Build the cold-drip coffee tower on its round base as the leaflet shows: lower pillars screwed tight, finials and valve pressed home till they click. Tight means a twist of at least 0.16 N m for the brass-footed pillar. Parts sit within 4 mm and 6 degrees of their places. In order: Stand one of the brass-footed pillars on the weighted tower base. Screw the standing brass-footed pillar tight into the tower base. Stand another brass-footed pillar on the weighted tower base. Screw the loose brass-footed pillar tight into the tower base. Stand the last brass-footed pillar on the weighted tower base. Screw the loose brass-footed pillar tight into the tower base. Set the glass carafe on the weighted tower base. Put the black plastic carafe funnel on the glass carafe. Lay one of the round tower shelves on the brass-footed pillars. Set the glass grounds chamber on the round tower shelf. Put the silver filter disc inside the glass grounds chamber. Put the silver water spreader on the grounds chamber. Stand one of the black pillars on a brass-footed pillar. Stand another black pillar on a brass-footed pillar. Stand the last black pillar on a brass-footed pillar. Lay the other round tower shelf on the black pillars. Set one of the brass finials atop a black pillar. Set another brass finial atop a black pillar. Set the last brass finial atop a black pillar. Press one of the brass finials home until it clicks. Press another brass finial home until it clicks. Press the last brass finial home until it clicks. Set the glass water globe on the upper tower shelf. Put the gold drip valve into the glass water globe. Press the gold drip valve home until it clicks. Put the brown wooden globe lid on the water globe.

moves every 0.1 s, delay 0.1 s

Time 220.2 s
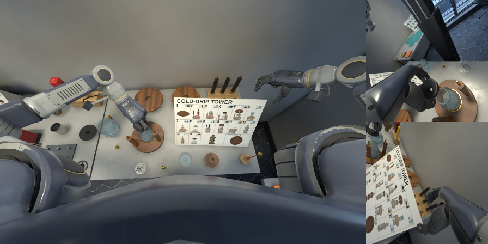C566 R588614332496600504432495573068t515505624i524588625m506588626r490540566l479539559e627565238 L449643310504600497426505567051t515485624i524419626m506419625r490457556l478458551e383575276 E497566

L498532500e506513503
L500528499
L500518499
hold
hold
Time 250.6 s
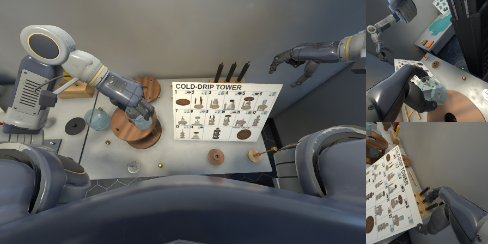C566 R588588333496600504432495573068t515505624i524588625m506588626r490540566l479539559e628551239 L459595304506600499403506525059t515493625i524419626m507418626r490457556l478459551e386587270 E497566

L468508519500496501500e487486483
L480512511e495498489
L490515505500499501500
L497512501
L499505499501499500500
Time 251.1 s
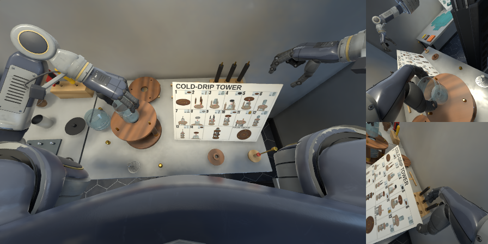C566 R588588333496600504432495573068t515505624i524588625m506588626r490540566l479539559e628551239 L449602310505600498402505521059t515493625i524419626m507418626r490457556l478459551e383586264 E497566

L500500499
L500499499
hold
L500500499
L500501499
L500503499
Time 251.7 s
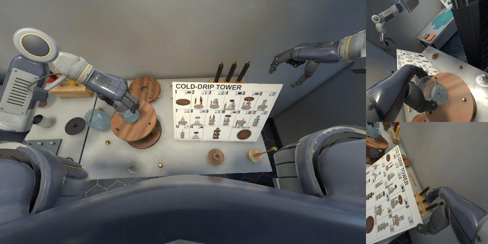C566 R588588333496600504432495573068t515505624i524588625m506588626r490540566l479539559e628551239 L450602310505600499402505521059t515493625i524419626m507418626r490457556l478459551e383587263 E497566

L500505499
L500505499
L499504499
L499505499
L500507499
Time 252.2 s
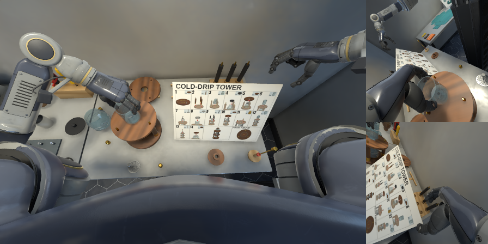C566 R588588333496600504432495573068t515505624i524588625m506588626r490540566l479539559e628551239 L449605310505600499402506521059t515493625i524419626m507418626r490457556l478459551e384588262 E497566

L500508499
L500507499
L499504499
hold
hold
